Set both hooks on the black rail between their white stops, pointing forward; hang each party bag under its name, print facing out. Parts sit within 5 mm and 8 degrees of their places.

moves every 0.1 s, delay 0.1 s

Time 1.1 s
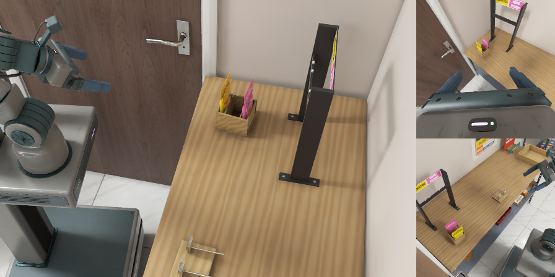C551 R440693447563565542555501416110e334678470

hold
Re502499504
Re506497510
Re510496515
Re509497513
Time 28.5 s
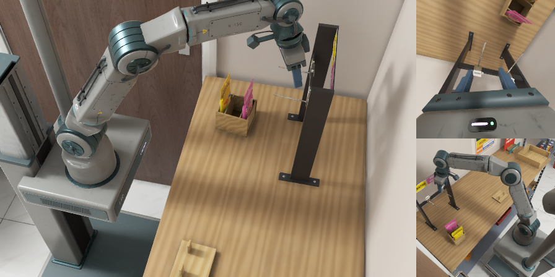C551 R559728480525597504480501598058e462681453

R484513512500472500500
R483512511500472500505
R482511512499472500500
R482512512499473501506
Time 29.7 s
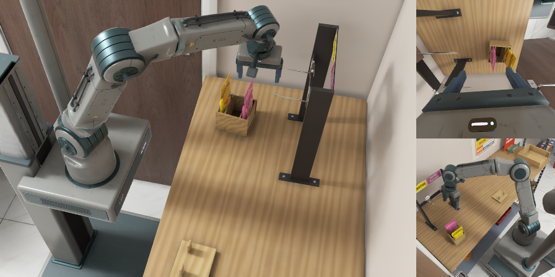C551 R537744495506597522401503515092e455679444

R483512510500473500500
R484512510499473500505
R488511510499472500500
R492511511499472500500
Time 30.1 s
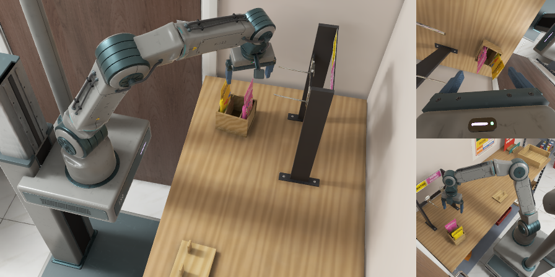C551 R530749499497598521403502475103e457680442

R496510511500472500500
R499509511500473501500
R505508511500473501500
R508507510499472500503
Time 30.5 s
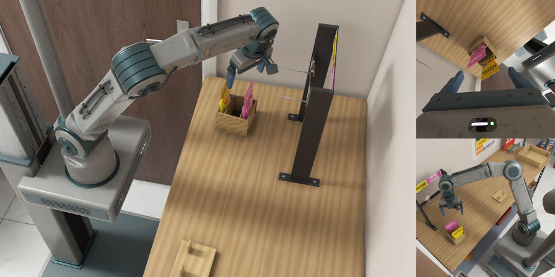C551 R529753503488598518421501439103e466685441

R512507510499472500500
R513507510499473500500
R513510509500476500500
R510512508500479500500
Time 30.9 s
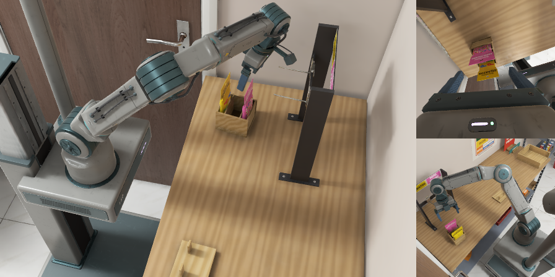C551 R535756507482598510451500413106e478694444

R505513505500487500500
R502513504
R500510501
R499505500
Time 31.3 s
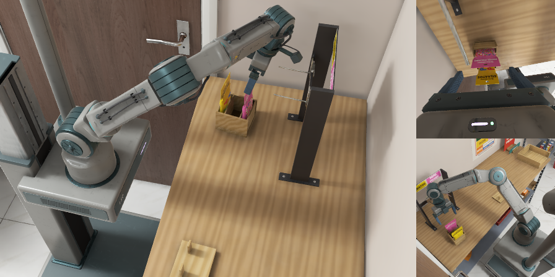C551 R537761510480598508465500406106e484699446

R500502500
hold
R500501500
hold
hold
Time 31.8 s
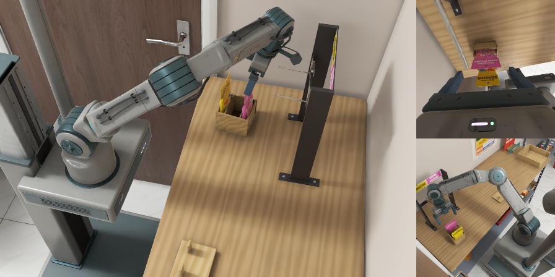C551 R537762510481598508464500407106e484699446

hold
R498507500500501499500e501502497
R497516501499503499500e501502495
R495524501499504499500e501502495
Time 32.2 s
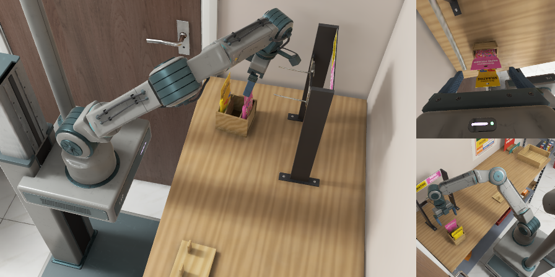C551 R536764510481598508463500407106e484700446

R494528502499504499496
R495526501500504499500
R496520501500503499492
R497514501
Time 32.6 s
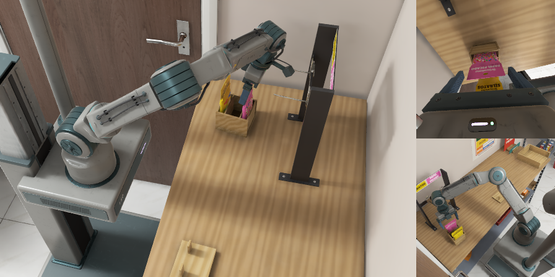C551 R534775510483598508458500409095e485701444

R498510501
R499506500
R500503500
hold
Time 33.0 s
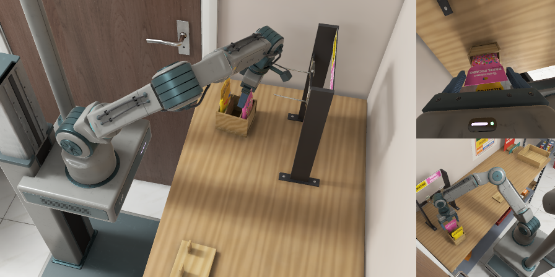C551 R534778511484598508457500409095e485701444

hold
hold
R499500500500500500486
hold
hold
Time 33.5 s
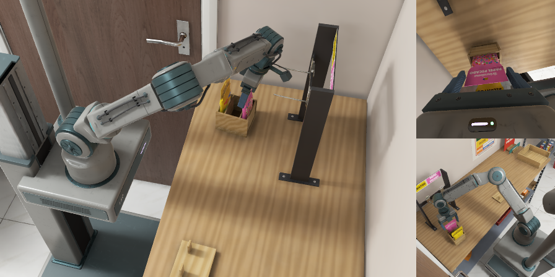C551 R534779511484598508457500409087e485701444

hold
hold
R500500500500500500496
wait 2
R500489500
R500477500
R500463500
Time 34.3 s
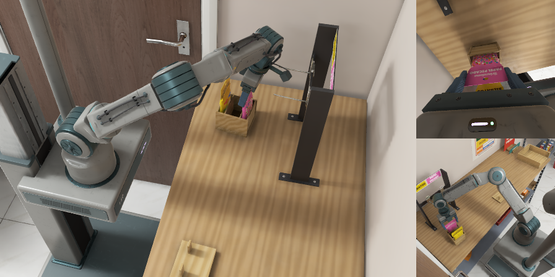C551 R534777511483598508457500410084e485701444

R500455499
R500449498
R498451495500501500500
R497465493500509500500
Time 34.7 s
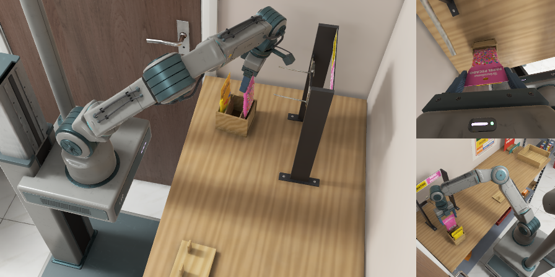C551 R533760510484598508457500410084e480696446

R496480491500518500500
R496492490501524500500
R496496491501527500500e482488492
R497499492500528500500
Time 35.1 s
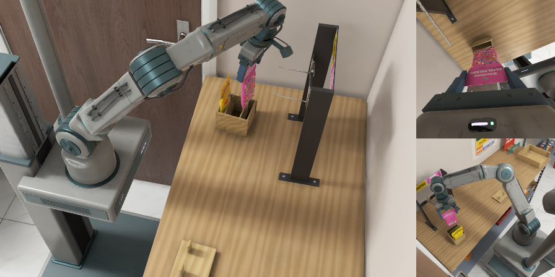C551 R532750507486598512439501421084e473690444

R497500492500528500500
R496501490500528500500
R496502489501529500500
R496503488501529500500
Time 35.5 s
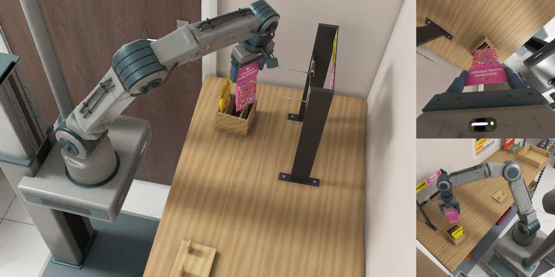C551 R530750504492598517413501452084e465684443

R496503488500528500500
R497502488500528500500
R498501489500528500500
R499500489501528500500
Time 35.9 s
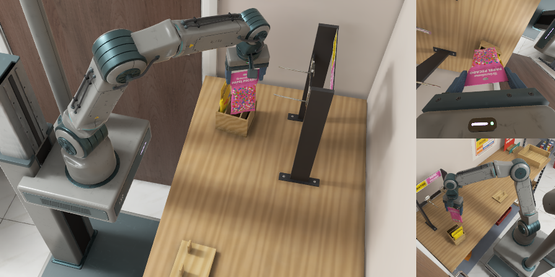C551 R529751499500598519400502491084e454678444

R500499489500528500500
R500498489500528500500
R501498490500528500500
R502497490500528500500
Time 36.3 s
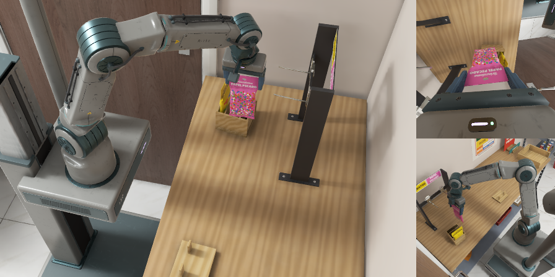C551 R528751495508598519405502532084e446675448

R503496490501528500500
R504494490501528500500
R504493490500529500500
R505492491500529500500
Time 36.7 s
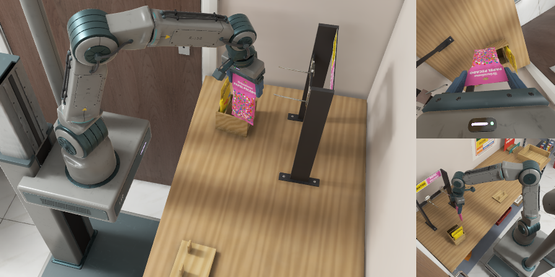C551 R530750490515598515426501567084e441672452

R506492491500528500500
R507491491500528500500
R507490492501528500500
R507490492501528500500
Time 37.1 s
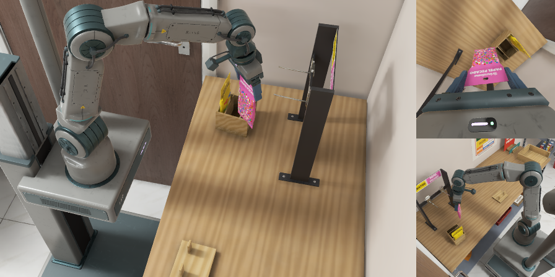C551 R532746487520598508459501591084e439672455

R507490492500528500500
R507492491500529501500
R508493492500528500500
R510496492500525500500
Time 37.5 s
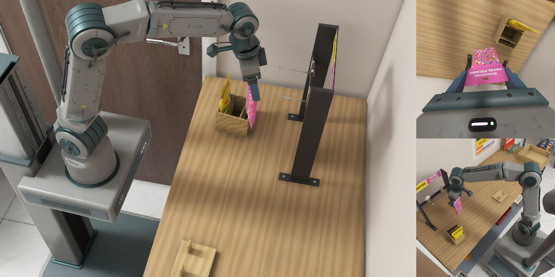C551 R535742483522598500499500600084e440672456

R513498493500520500500
R515501494500512500500
R513504495e514505493
R508504497
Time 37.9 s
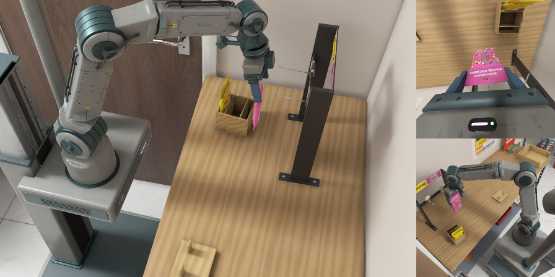C551 R540741480521598494528500596084e446674456

R505502498
R503501500
hold
hold
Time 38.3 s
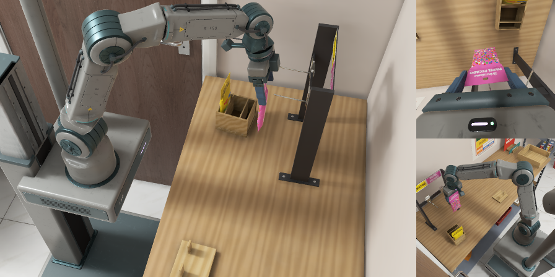C551 R543742479521598494528500596084e449675454

hold
hold
R503504500500500498500
R506509500499500497500
R507514500
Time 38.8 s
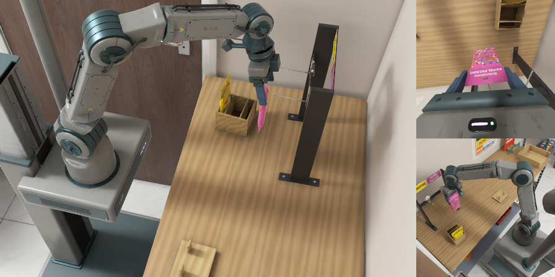C551 R543743479522597494528499596084e449675454

R507515499
R507513498
R506508498
R506503499
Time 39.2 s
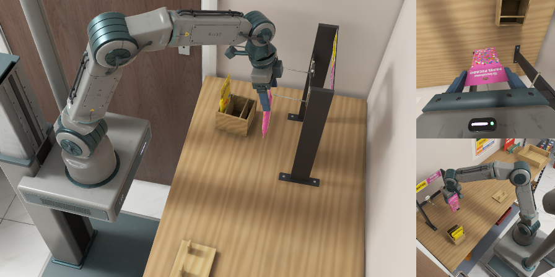C551 R546749479523597493528500596084e452676453

R506501499
R507502498
R509502498
R511502497
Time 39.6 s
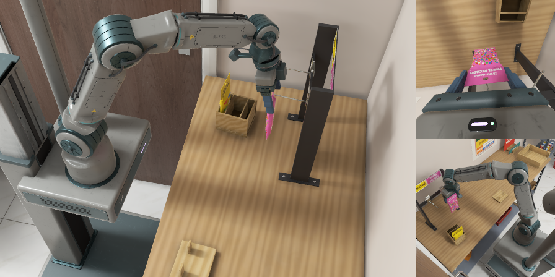C551 R549750478523597493528500596084e454677453

R513502497
R516502496
R518502497
R517502497
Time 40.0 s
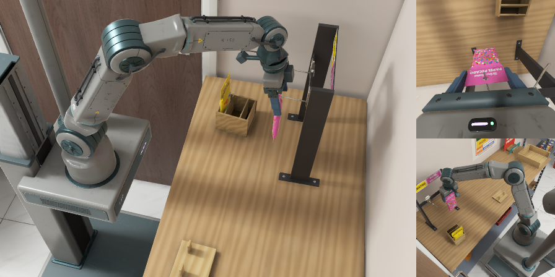C551 R554751477523597493528500596084e459680452

R514502497
R509501497
R505501499
R502500500
